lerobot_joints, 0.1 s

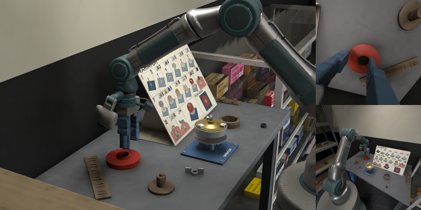R joints -28 38 86 5 56 2, 568 307 70, -3 7 -100, -40 91 7, 50. Torso joints 92. Base. Camera -420 1112 719, 67 -64 -38, -70 -72 -1
{"j1.pos": -28.1, "j2.pos": 37.8, "j3.pos": 85.8, "j4.pos": 4.9, "j5.pos": 55.9, "j6.pos": 1.9, "grip.pos": 56, "t1.pos": 91.8, "forward.pos": 0.0, "left.pos": 0.0, "turn_left.pos": 0.0}

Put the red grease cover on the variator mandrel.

{"j1.pos": -28.8, "j2.pos": 40.3, "j3.pos": 83.2, "j4.pos": 5.0, "j5.pos": 55.9, "j6.pos": 1.6, "grip.pos": 56, "t1.pos": 91.8, "forward.pos": -0.3, "left.pos": 0.0, "turn_left.pos": 0.0}
